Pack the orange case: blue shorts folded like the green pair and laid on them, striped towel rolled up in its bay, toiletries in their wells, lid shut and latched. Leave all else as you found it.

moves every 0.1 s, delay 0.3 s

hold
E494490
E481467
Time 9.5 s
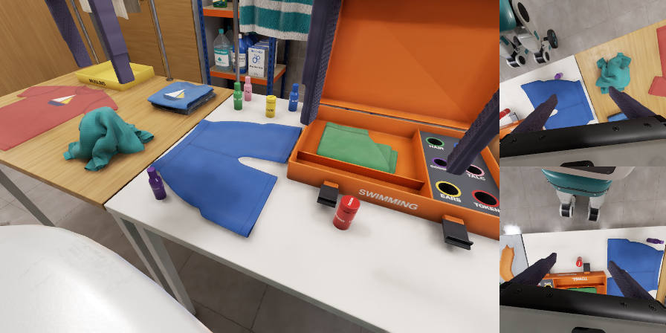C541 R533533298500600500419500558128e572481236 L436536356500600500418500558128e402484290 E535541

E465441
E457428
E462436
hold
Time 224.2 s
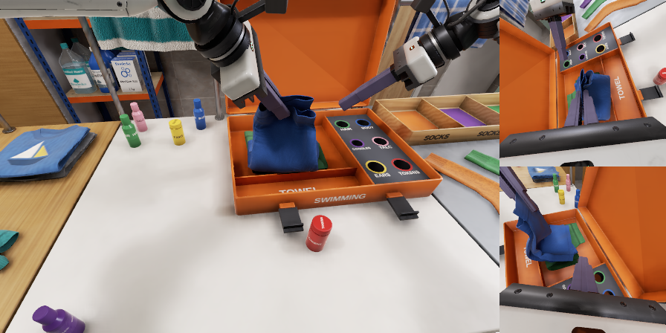C542 R556565376439574527540500592000e614529286 L518556354553576537510538408005e421502285 E495542

L497510512497500499500
L497510511496499500500
L497511511496499500500
L497511511496499500500
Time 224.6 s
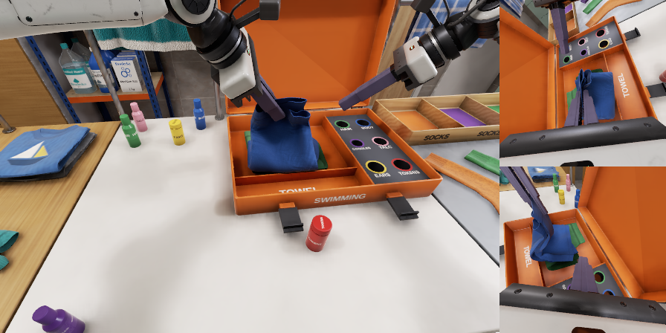C542 R556565376439574527540500592000e614529286 L516561359552578533510533406005e424507288 E495542

L497511511496499500500
L498510511497499501500
L498510511497499501500
L497511511496498500500
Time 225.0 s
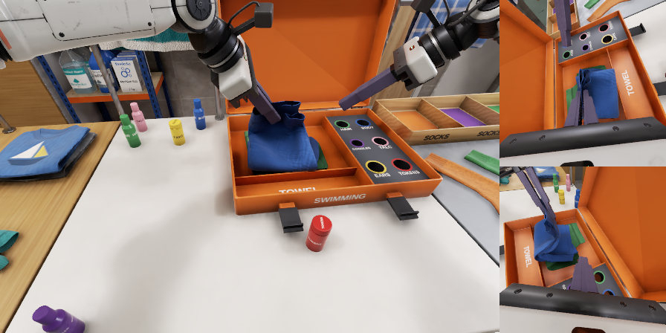C542 R556565376439574527540500592000e614529286 L515566364552580529512527404005e427512291 E495542

L497512510496499500500
L498512510496499500500
L498511510496499500500
L498511509497499500500
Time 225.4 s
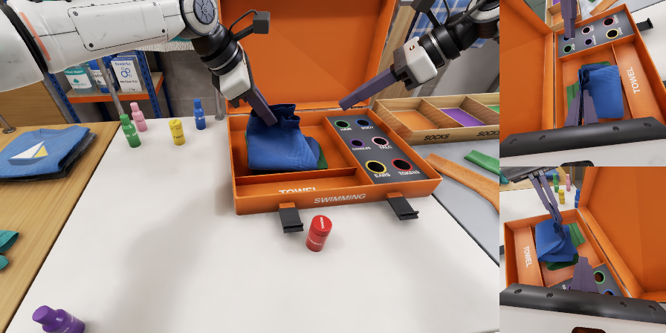C542 R556565376439574527540500592000e614529286 L514570369551582525513521403005e432517293 E495542

L498511509497499501500
L499507506498499501500
hold
hold
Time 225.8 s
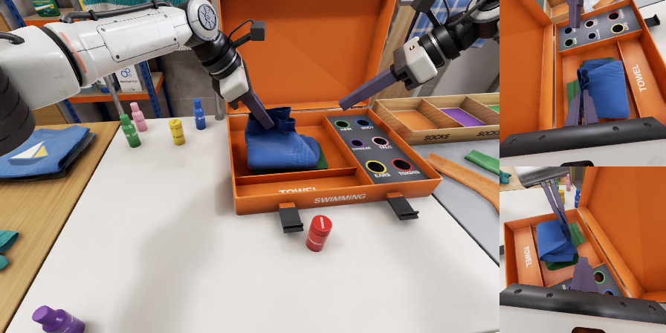C542 R556565376439574527540500592000e614529286 L513576373551583521514516402005e439523295 E495542

hold
hold
L500504501
L501508503501500500500
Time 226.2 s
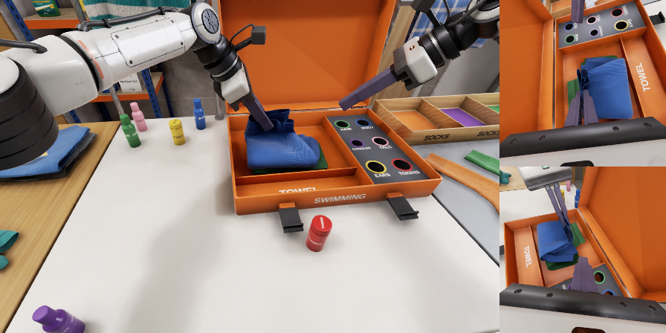C542 R556565376439574527540500592000e614529286 L513577375550584520515514402005e443524296 E495542

L501507503502500500500
L501505502503500500523
hold
hold
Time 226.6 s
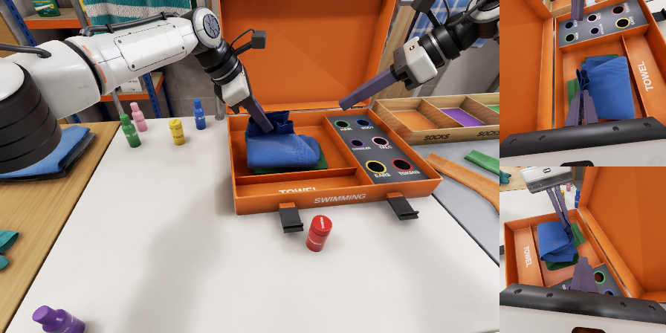C542 R556565376439574527540500592000e614529286 L513579375550584520515515402005e443525296 E495542

hold
hold
hold
hold
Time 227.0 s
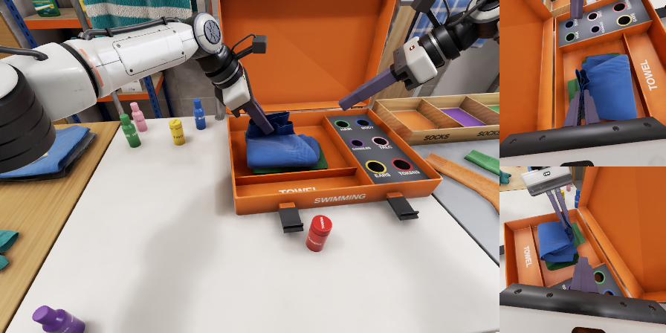C542 R556565376439574527540500592000e614529286 L513581376550583523515518403008e441526296 E495542

L499499501503500501500e496494500
L499498503506500501500e490490498
L499496505506500500500
L499495506506500501500
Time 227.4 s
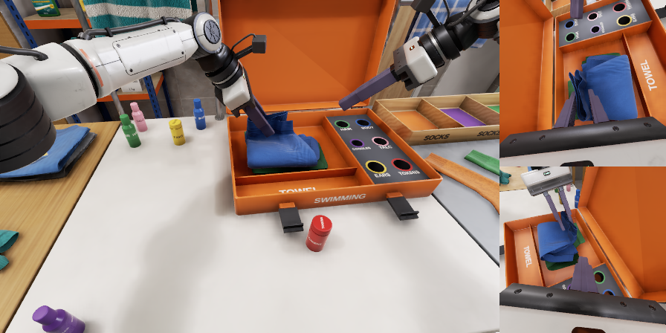C542 R556565376439574527540500592000e614529286 L513580376550583523515518403028e441526296 E495542

L499493508507500501500
L500493508507500501500
L499494508507500501500
L499493508507500501500
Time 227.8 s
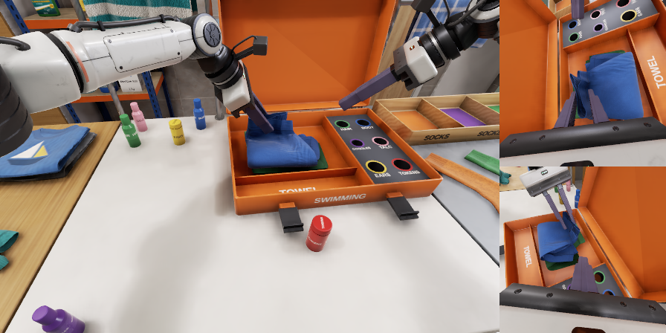C542 R556565376439574527540500592000e614529286 L513578378549581531514528405028e438522295 E495542

L499493507507500501500
L499493507507500501500
L499492507507500501500
L498492507507500501500
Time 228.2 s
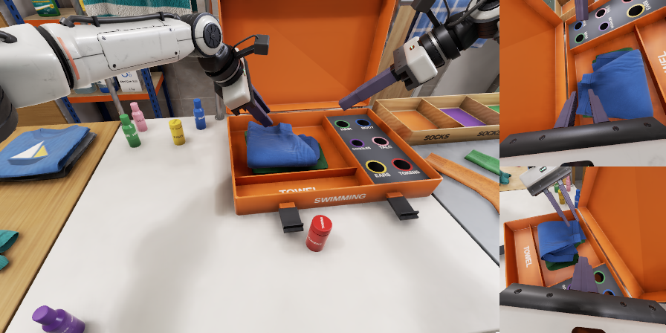C542 R556565376439574527540500592000e614529286 L512575382548578540514538409028e436520295 E495542

L498491507507500501500
L499492506507500501500
L499495504
L499499501501500500500
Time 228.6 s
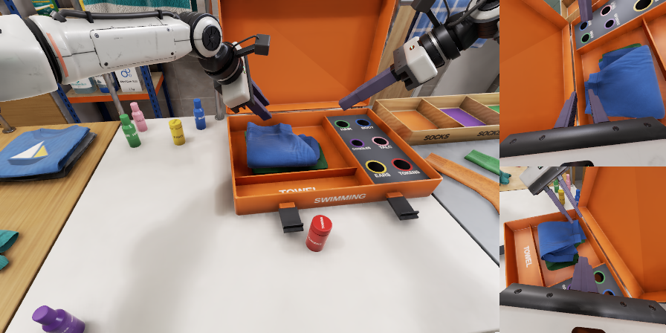C542 R556565376439574527540500592000e614529286 L512572385546575547513547413028e434518294 E495542

hold
L500500500
R499500499 L500499499500500500493
R495500493500498501500 L500495492499502499500
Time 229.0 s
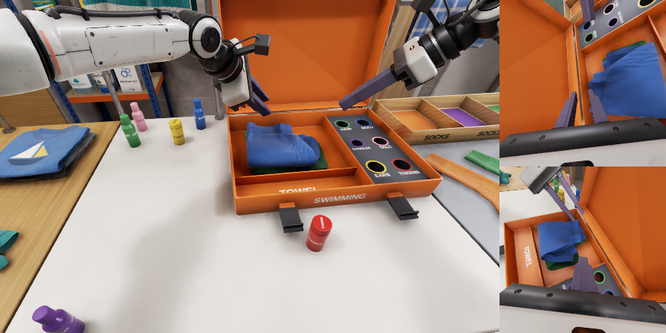C542 R556565376439574527540500592000e614529286 L511570386546572552512553416028e433516293 E495542

R490500486500497501500 L498491484498503499486
R487501484501497502500 L498491480498504499500
R486502484501497502500 L499494480498505498494
R486503484501496502500 L499497480498505498500e485494495
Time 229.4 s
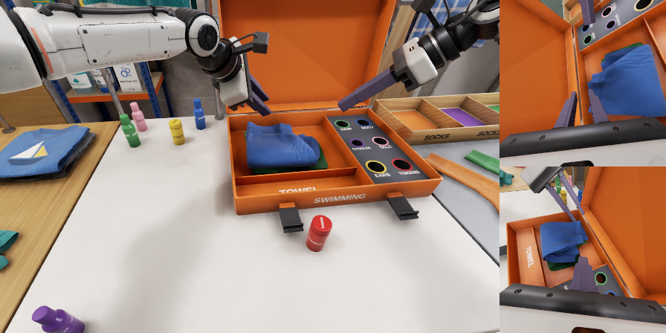C542 R555565375438574526539500592000e615529285 L511569385547572551512552416028e431516293 E495542

R485503484501496502500 L499498480498504498494
R484504484500496503500 L500498479498504498500
R482504485500497503500 L500500479497505498500
R480505483 L500503477496505499500
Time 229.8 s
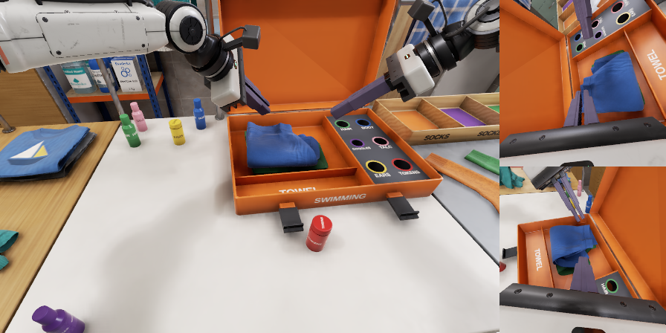C542 R548566367434571524534499594000e619531282 L510566375552572546507550413000e424513290 E495542

R477507482 L501506475495505499500
R476510483 L502509474495506498500
R476512484 L502513475495506498500
R480513487 L502515479495505498500
